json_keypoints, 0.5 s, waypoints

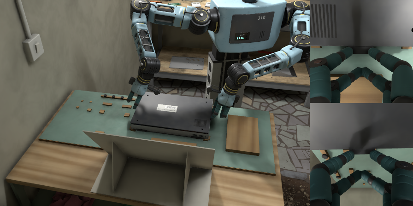R 271 -578 80, -14 -38 -91, 94 -34 0, 24, tips 18 -19 131, 19 22 132, -19 5 127, -19 -6 127. L 403 -215 66, -10 -25 -96, -94 34 1, 25, tips 19 19 131, 19 -22 132, -19 -4 126, -19 6 127. Base. Camera 1406 -591 925, -79 8 -60, 12 99 -3
{"right": {"points": [288.5, -531.8, 189.0, 250.4, -570.3, 79.6, 292.2, -585.5, 79.4], "thumb": [18.4, -19.2, 131.0], "index": [18.6, 21.5, 131.9], "middle": [-18.6, 5.0, 126.7], "ring": [-18.6, -5.6, 126.6]}, "left": {"points": [415.0, -185.1, 181.3, 382.1, -207.9, 66.0, 424.0, -223.1, 65.6], "thumb": [18.6, 18.9, 130.9], "index": [18.6, -21.8, 131.5], "middle": [-18.6, -4.0, 126.4], "ring": [-18.6, 6.5, 126.9]}, "base": [0.0, 0.0, 0.000]}

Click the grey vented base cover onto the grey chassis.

{"right": {"points": [286.3, -529.1, 184.5, 255.4, -569.9, 74.9, 283.5, -580.1, 74.9], "thumb": [18.6, 3.7, 121.1], "index": [18.6, -12.5, 113.9], "middle": [-18.6, -11.5, 116.8], "ring": [-18.6, 11.1, 116.7]}, "left": {"points": [412.4, -183.2, 176.0, 386.5, -208.5, 60.6, 414.6, -218.7, 60.4], "thumb": [18.7, -2.9, 121.0], "index": [18.6, 12.2, 114.5], "middle": [-18.6, 12.6, 115.6], "ring": [-18.6, -11.1, 116.1]}, "base": [0.0, -0.1, 0.000]}
